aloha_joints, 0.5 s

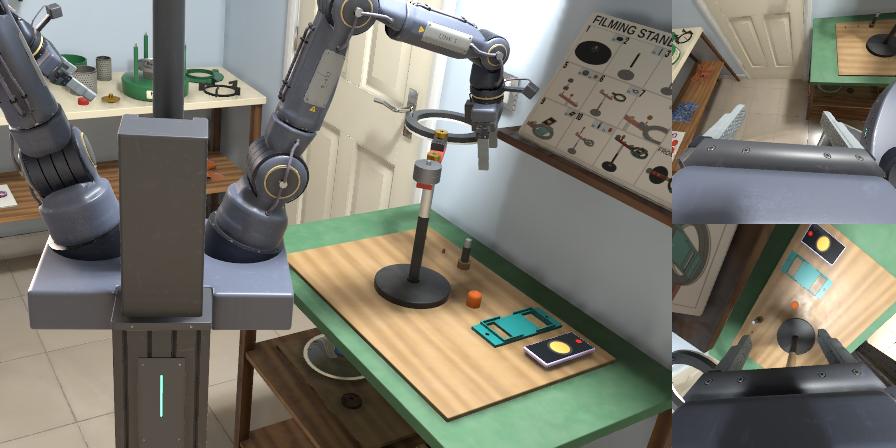R joints 83 -2 5 87 -4 63 39, 132 -650 1161, 5 -21 -98, -88 45 -14, 95. L joints 7 -14 -8 121 32 54 76, 370 204 1193, 46 -61 -64, -87 -44 -20, 110. Torso joints 586. Base. Camera -1337 -54 1717, 88 -17 -44, -14 -98 10
[0.126, -0.248, -0.134, 2.114, 0.561, 0.947, 1.335, 1.00, 1.453, -0.034, 0.084, 1.519, -0.068, 1.093, 0.687, 0.87, 0.586, 0.000, 0.000, 0.000]

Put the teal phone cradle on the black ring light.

[0.126, -0.249, -0.134, 2.114, 0.561, 0.947, 1.335, 1.00, 1.581, 0.103, -0.084, 1.546, 0.103, 0.877, 0.058, 0.87, 0.586, 0.000, 0.000, 0.000]
